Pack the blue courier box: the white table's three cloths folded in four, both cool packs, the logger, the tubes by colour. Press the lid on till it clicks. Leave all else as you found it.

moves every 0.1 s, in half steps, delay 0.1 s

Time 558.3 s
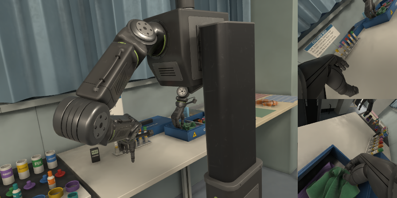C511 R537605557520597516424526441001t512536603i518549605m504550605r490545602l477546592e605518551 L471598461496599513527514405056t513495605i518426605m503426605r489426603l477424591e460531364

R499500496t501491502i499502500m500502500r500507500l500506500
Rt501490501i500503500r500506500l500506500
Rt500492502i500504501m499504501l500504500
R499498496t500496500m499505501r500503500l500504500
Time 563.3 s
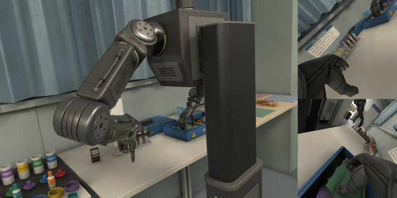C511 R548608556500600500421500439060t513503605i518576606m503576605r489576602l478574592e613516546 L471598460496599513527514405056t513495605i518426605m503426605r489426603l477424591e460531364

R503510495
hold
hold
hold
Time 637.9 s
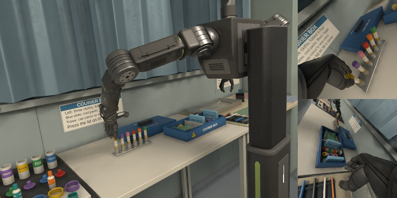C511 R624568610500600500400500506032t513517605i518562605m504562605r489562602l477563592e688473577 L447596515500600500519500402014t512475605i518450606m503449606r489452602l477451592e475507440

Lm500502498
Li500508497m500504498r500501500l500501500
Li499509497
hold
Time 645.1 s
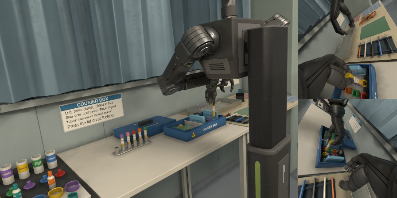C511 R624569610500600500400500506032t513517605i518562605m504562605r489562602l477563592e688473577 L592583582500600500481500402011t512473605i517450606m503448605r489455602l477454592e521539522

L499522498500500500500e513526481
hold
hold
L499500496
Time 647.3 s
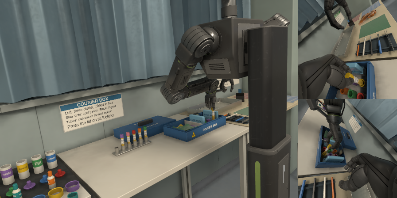C511 R624569610500600500400500506032t513517605i518562605m504562605r489562602l477563592e688473577 L591590583502600501481501402011t512473605i517450606m503448605r489455602l477454592e523546516

L501512498
L501512496
L499514496
L499514496
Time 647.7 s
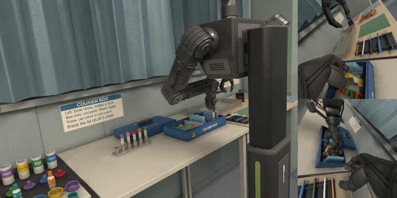C511 R624568610500600500400500506032t513517605i518562605m504562605r489562602l477563592e688473577 L592592583502600501481501402011t512473605i517450606m503448605r489455602l477454592e524547515

L499514498
L499514498e510510493
L499514498e514514490
L499514498e514516485
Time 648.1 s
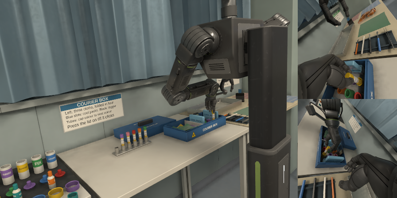C511 R624568610500600500400500506032t513517605i518562605m504562605r489562602l477563592e688473577 L592594583502600501481501402011t512473605i517450606m503448605r489455602l477454592e525548514

L499514498e515516487
L499512498
L501510496
hold
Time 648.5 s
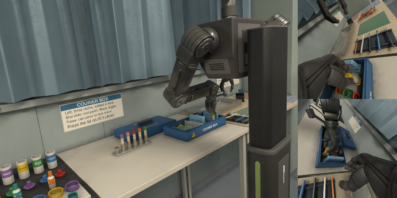C511 R624569610500600500400500506032t513517605i518562605m504562605r489562602l477563592e688473577 L592596583502600501481501402011t512473605i517450606m503448605r489455602l477454592e526551512

hold
hold
L499500498t501488496i500508497m500505498
Lt500495499i500503499m500502499
Lt500501500i500499500m500499500
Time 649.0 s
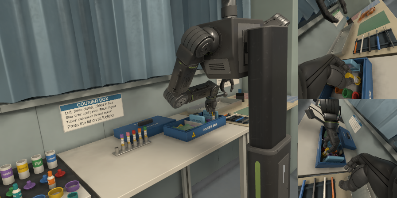C511 R624568610500600500400500506032t513517605i518562605m504562605r489562602l477563592e688473577 L592597583502600501481501402011t512473605i518450606m503448605r489455602l477454592e526551512

Lt500501500r500499500l500499500
Lt500502500i499498500m500498500r500497500l500497500
Lt500502500i500498500m500498500r500496500l500497500
Lt500504500i500495500m500496500r500494500l500494500
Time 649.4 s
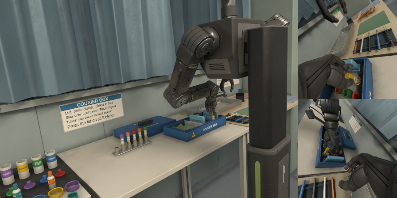C511 R624569610500600500400500506032t513517605i518562605m504562605r489562602l477563592e688473577 L591597583502600501481501402016t512476605i517448606m503446605r489453602l477451592e526551512

Lt501504500i500494500m500496500r500492500l499489500
Lm500498500r500491500
Ll500494500
hold
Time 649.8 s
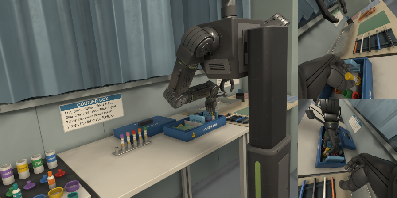C511 R624568610500600500400500506032t513517605i518562605m504562605r489562602l477563592e688473577 L591597583502600501481501402025t513479605i517442606m503442605r489443602l477441592e526551512

hold
Li500501500
L499488496
L499474496r500499500
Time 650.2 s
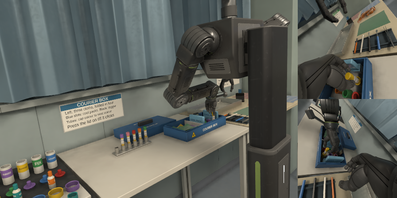C511 R624568610500600500400500506032t513517605i518562605m504562605r489562602l477563592e688473577 L591597583502600501481501402025t513480605i517442606m503442605r489442602l477440592e526551512

L491454492500498500500i500499500m500499500l500499500
L479438486499496502500
L454438474499494502500t500502500i500498500m500498500r500498500l500498500
L432446462497492503500t500500499i500500499m501500500r500499500l500499500
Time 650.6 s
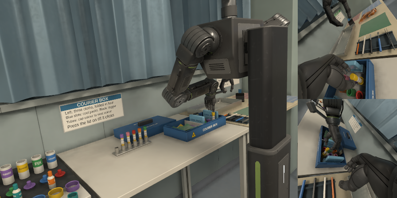C511 R624569610500600500400500506032t513517605i518562605m504562605r489562602l477563592e688473577 L589589581501600501482501402026t513480605i517441606m503441605r489441602l477439592e523549512

L415462455499490502500t500502500i500498500m500498500r500498500l500498500e427492466
L406476451499490502500t500501500i500499500m500499500r500499500l500499500e422492457
L401486451499490502500t500502500i500498500m500498500r500498500l500498500e421490447
L399490451498490501500m500499500r500499500l500499500e423490440
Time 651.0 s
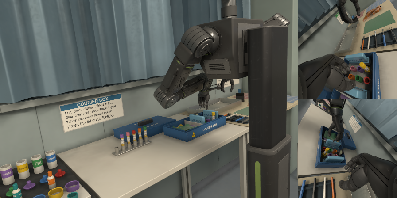C511 R624568610500600500400500506032t513517605i518562605m504562605r489562602l477563592e688473577 L575584575500600500487500401029t512482605i517440606m503440605r489439602l477437592e511549506

L397492452500492500500i500498500m500499500l500499500e423486434
L395494451500492500500t500501500m500499500r500499500e424482429
L393494451500492500500t500501500l500499500
L391494452500492500500m500499500
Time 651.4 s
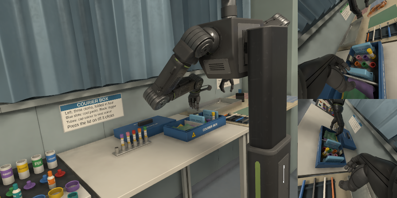C511 R624568610500600500400500506032t513517605i518562605m504562605r489562602l477563592e688473577 L559583567501600500492500400032t512483604i518438606m503438605r489438602l477436592e499546495

L389496452499492502500t500501500
L389496452499492502500
L389496452500490500500
L391498450500490500500i500499500e443454415
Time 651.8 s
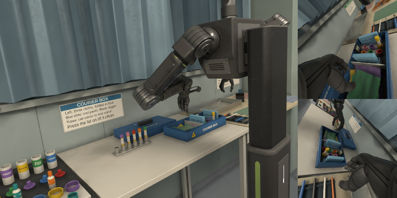C511 R624568610500600500400500506032t513517605i518562605m504562605r489562602l477563592e688473577 L542582560500600500497500400033t512483604i518438606m503438605r489438602l477436592e489542481

L391498450500492500500e448450413
L391498450500492500500e453446416
L393498451500492500500
L393498451500490500500
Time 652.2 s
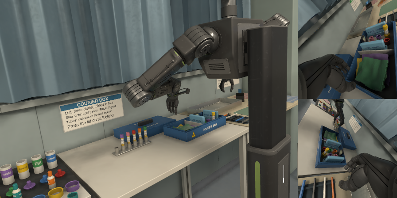C511 R624568610500600500400500506032t513517605i518562605m504562605r489562602l477563592e688473577 L525582553500600500501500400033t512483604i518437606m503438605r489438602l477436592e482534468

L393500451500490500500
L392500449500490500500
L391502450501490502500
L391502450501488502500
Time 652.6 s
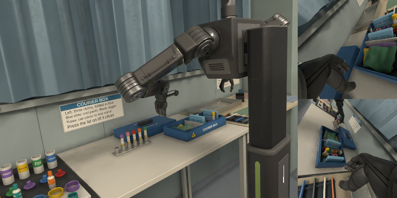C511 R624568610500600500400500506032t513517605i518562605m504562605r489562602l477563592e688473577 L508582546501600500506500400033t512483604i518437606m503438605r489438602l477436592e478526455

L391504450500488500500
L391504450500488500500
L391504450500488500500
L391504450500490500500
